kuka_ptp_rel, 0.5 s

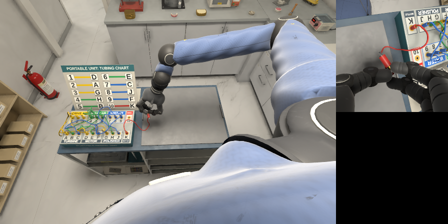R joints 67 51 -91 121 -60 -17 102, 585 -130 152, 6 34 -94, 64 71 30, 0, tips 0 -11 158, 15 6 160, -15 1 159. Torso joints 924. Base. Head -25 58. Camera 119 -37 905, 47 -22 -85, -43 -90 0

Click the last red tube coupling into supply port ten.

PTP_REL {A1 -2.25, A2 -0.85, A3 0.08, A4 0.30, A5 11.74, A6 1.81, A7 -37.73}
SET_thumb({thumb_x 0.0, thumb_y -1.5, thumb_z 0.9})
SET_index({index_x 0.0, index_y 0.9, index_z 0.0})
SET_middle({middle_x 0.0, middle_y 1.1, middle_z -0.2})
